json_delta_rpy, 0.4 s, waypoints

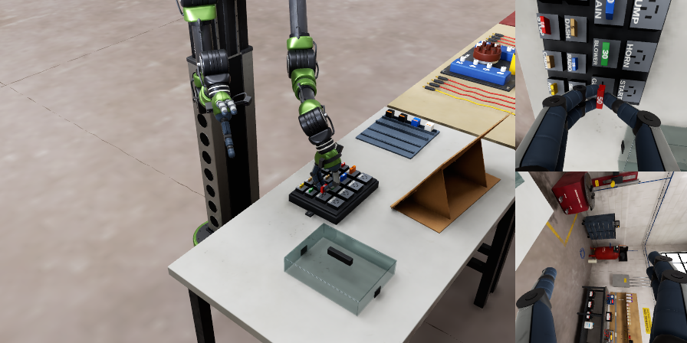R 504 -470 1258, 85 -49 -17, 15 -8 99, 126, tips 0 -75 146, 12 74 147, -12 74 147. L 549 -129 916, -8 -1 -100, 99 9 -8, 3, tips 0 9 144, 12 -11 146, -12 -11 146. Base. Camera 1425 -1189 1966, -61 54 -58, 68 73 -4

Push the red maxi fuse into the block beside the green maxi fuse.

{"right": {"position": {"x": 0.0, "y": -0.1, "z": 0.0}, "rotation": {"roll": -0.1, "pitch": 0.0, "yaw": 0.0}, "thumb": {"thumb_x": 0.0, "thumb_y": 0.1, "thumb_z": 0.0}, "index": {"index_x": 0.0, "index_y": -0.1, "index_z": 0.0}, "middle": {"middle_x": 0.0, "middle_y": -0.1, "middle_z": 0.0}}, "left": {"position": {"x": 0.6, "y": 0.5, "z": -4.4}, "rotation": {"roll": -0.2, "pitch": 2.6, "yaw": 0.6}, "grip": 0.00, "thumb": {"thumb_x": 0.0, "thumb_y": -21.2, "thumb_z": -11.6}, "index": {"index_x": 0.0, "index_y": 18.9, "index_z": -9.4}, "middle": {"middle_x": 0.0, "middle_y": 18.9, "middle_z": -9.2}}, "base": {"forward": 0.3, "left": -0.4, "turn_left": 0.0}}
